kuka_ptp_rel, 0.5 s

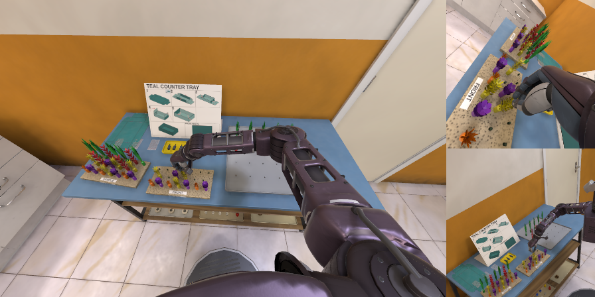R joints 72 20 -96 91 60 -43 20, 492 87 111, 1 1 -100, 51 86 2, 0, tips 12 33 103, 19 44 103, 5 44 103, -8 34 52, -18 33 47. Torso joints 731. Base. Head -12 50. Camera 123 -18 648, 63 -13 -76, -20 -98 0

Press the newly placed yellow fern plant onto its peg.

PTP_REL {A1 3.63, A2 1.34, A3 -0.70, A4 3.50, A5 1.70, A6 -1.25, A7 1.97}
GRIP(0.3)
SET_thumb({thumb_x -0.7, thumb_y -4.5, thumb_z 1.1})
SET_index({index_x 0.4, index_y 3.3, index_z 0.0})
SET_middle({middle_x -0.1, middle_y 3.4, middle_z 0.8})
SET_little({little_x 0.1, little_y 0.6, little_z -0.9})
SET_torso({t1 -0.8})
